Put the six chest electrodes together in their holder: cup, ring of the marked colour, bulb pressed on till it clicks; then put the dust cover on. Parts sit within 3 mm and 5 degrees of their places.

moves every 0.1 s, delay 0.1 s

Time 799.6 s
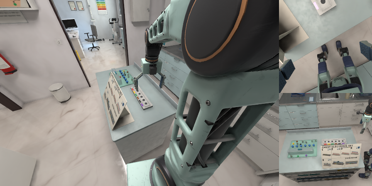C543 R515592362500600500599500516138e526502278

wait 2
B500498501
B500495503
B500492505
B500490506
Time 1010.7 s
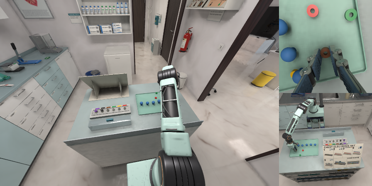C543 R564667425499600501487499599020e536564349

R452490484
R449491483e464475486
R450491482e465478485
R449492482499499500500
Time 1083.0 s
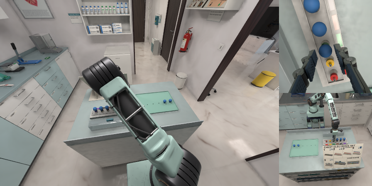C543 R443652380500600501484499599042e475538311

R550493512
R554498512e521490508
R554500512e520493509
R554502512e521494511
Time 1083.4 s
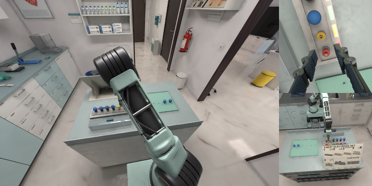C543 R463648384500600501484499599042e484531313

R555503512e522496512
R555504512e521498513
R554504512e522499513
R555503512e523500514
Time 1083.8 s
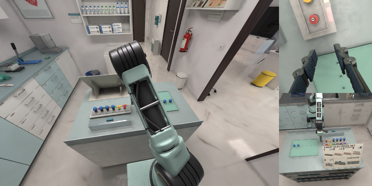C543 R487649390500600500484500599042e494529318

R554503512e523502514
R555504512e523504515
R554504512e524505515
R554504512e525506515
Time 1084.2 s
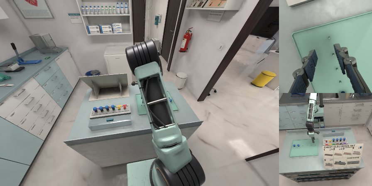C543 R511651395500600500484500599042e505530324

R555503512500500500500e525508515
R554504511
R555504512
R554504512
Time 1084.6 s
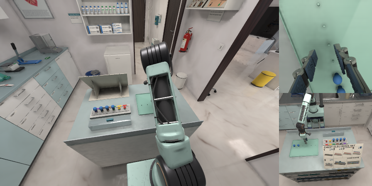C543 R535653401500600500484500599042e516534331

R554506512
R546507510
R534508508
R518506504e507509506
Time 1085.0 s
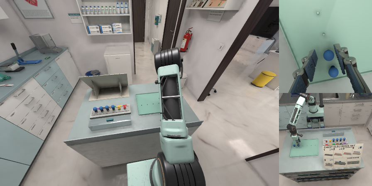C543 R557655406500600500484500599042e529540337

hold
R500500500
hold
hold
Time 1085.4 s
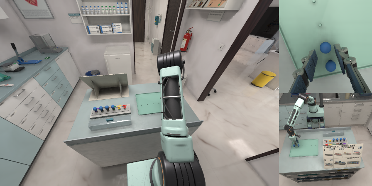C543 R562656407500600500484500599042e531542338

R501508500
R501521500
R501527500
R500525500
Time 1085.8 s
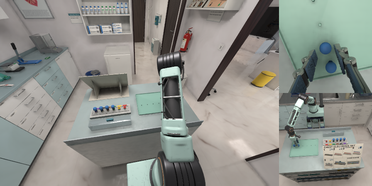C543 R562660407500600500484500599042e531544340

R500516500
hold
hold
R500499500500500500480
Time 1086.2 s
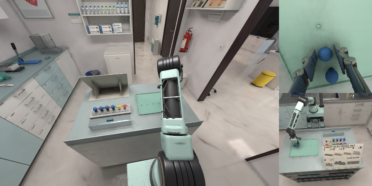C543 R562668407500600500484500599042e532548342

R500500500
hold
hold
hold
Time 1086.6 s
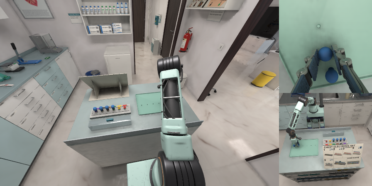C543 R562668407500600500484500599030e532548342

hold
R500497500
R500488500500500500490
R495479499
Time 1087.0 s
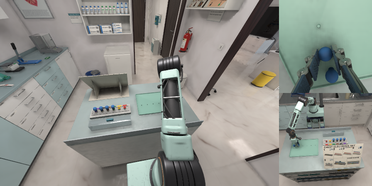C543 R562667407500600500484500599029e532547342

R480478495
R464483492e476482488
R453488490e469484487
R447490488
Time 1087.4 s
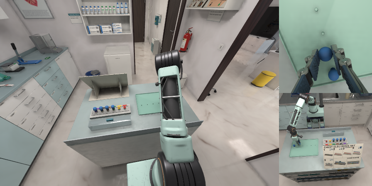C543 R554659405500600501484499599029e527540337

R446491488
R446491488
R446492488
R446492488
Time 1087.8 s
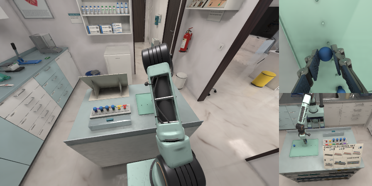C543 R531655400500600501484499599029e514533330

R445492488e472493484
R445492488e471494483
R445491487500500500500
R446491488
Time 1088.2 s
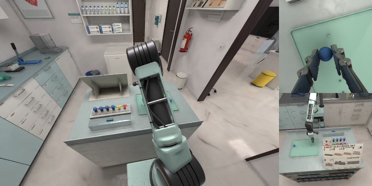C543 R507651394500600500484500599029e502530323

R446492488
R445492488
R445492488
R446492488e477504487
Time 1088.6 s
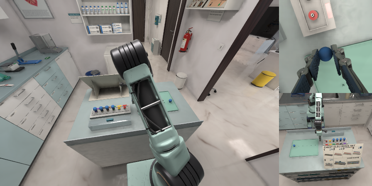C543 R483648388500600500484500599029e493529316

R445494488
R448496488
R462500491
R476504495
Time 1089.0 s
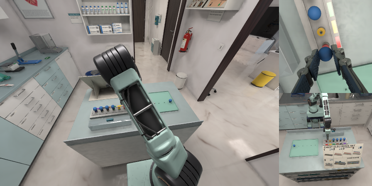C543 R460645383500600500484500599029e484531311

R489504498
hold
hold
hold
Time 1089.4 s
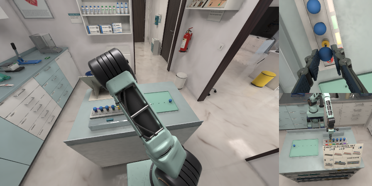C543 R453646381500600500484500599029e481532311

R501508500
R501516500
R501517501
R500513501
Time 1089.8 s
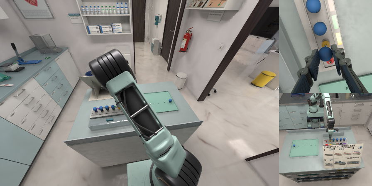C543 R454649381500600500484500599029e480534312

R500510500
R500508500
R500508500
R500509500
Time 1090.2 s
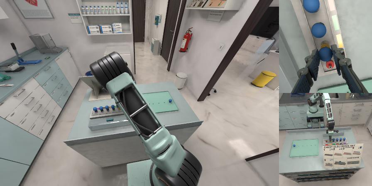C543 R454654382500600500484500599029e480536313

R500508500
R501506500e495504500
R501505500e495503499
Re498502500
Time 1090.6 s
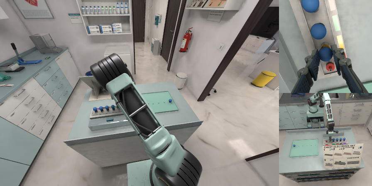C543 R453657382499600500484500599029e479537314

hold
hold
R500501501500500500500
hold
hold
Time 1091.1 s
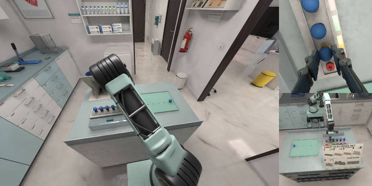C543 R454657382499600500484500599029e478537314

hold
R500500500
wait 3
R500500500500500500515
R500500500500500500513
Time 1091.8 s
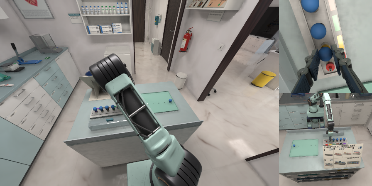C543 R454657382499600500484500599029e479537314

hold
hold
hold
R500495500
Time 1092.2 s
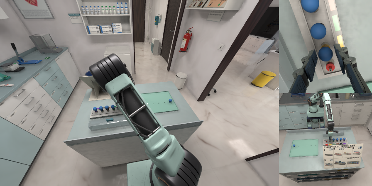C543 R454657382499600500484500599042e479537314

R501487500500500499500
R509484502
R521487504
R535492507
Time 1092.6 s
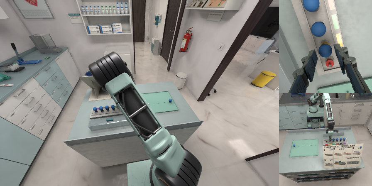C543 R455652382500600500484500599042e480535313

R545497510
R550500511
R551502511e519495510
R551502511e519497510
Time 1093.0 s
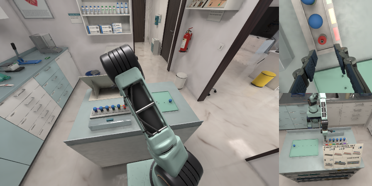C543 R473651386500600500484500599042e489531316

R551502511e520498511
R551502512e521499512
R551502511e522500512
R551502511500500500500e522502512
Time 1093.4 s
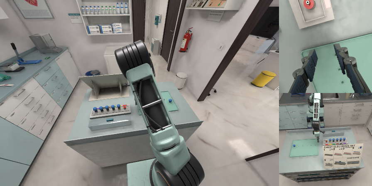C543 R495651391500600500484500599042e497530320

R551502511
R551502511
R551502511
R551502511
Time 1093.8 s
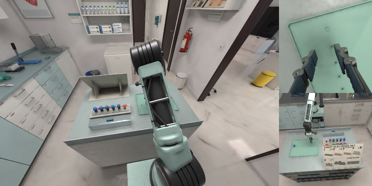C543 R518652396500600500484500599042e508531326

R552501512e523508513
R552502511e522510513
R551502511
R551502511
